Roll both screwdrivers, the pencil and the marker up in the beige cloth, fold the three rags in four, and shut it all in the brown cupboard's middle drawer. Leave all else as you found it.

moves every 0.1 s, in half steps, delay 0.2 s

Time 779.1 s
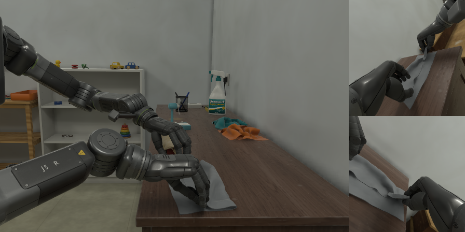C510 R518571389552585508584447513000t514543624i521550626m505547626r488547622l472549609e421549322 L506568435538588473426547549026t515474625i521433626m504432625r487432622l473430609e417539518

L506508477494468481500
L506508477494468481500
L504508478495470483500
L502508479496472485500
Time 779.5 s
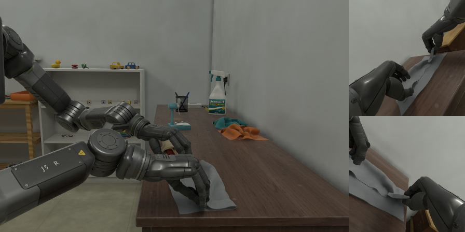C510 R518571389552585508584447513000t514543624i521550626m505547626r488547622l472549609e421549322 L508570430553582479424557530026t515473625i521433626m504432625r487432622l473430609e408555504

L503506482496474487500
L502504487497480490500
L502502493500488494500
L499500496
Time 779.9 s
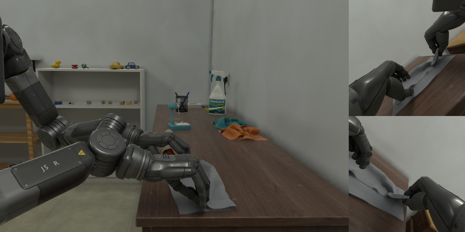C510 R518571389552585508584447513000t514543624i521550626m505547626r488547622l472549609e421549322 L509571427562577485424563517026t515473625i521433626m504432625r487432622l473430609e401565488

L498498501499498498500
L498498501
hold
hold
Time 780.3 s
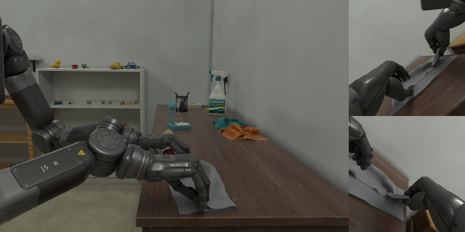C510 R518571389552585508584447513000t514543624i521550626m505547626r488547622l472549609e421549322 L509571427563577486425564516026t515473625i521433626m504432625r487432622l473430609e399566486

L500498500501500502500
L504498499502500506500
L508498500504500513500
L513500501506500519500e546480516
L515500500507502523500e552476514
